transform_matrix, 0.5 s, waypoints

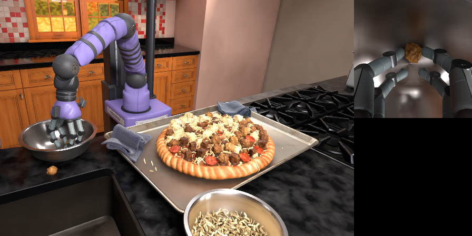R 439 -462 26, 9 -13 -99, 82 57 0, 23, tips 18 -19 147, 18 20 148, -18 16 147, -18 -17 147. Camera 1248 -635 488, -72 56 -42, 59 81 7
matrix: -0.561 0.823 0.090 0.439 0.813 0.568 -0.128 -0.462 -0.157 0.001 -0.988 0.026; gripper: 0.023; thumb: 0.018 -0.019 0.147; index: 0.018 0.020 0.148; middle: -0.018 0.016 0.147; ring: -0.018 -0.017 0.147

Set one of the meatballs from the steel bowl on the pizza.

matrix: -0.567 0.819 0.088 0.439 0.809 0.574 -0.126 -0.462 -0.154 0.000 -0.988 0.051; gripper: 0.006; thumb: 0.018 -0.012 0.145; index: 0.018 0.009 0.144; middle: -0.018 0.008 0.144; ring: -0.018 -0.010 0.144
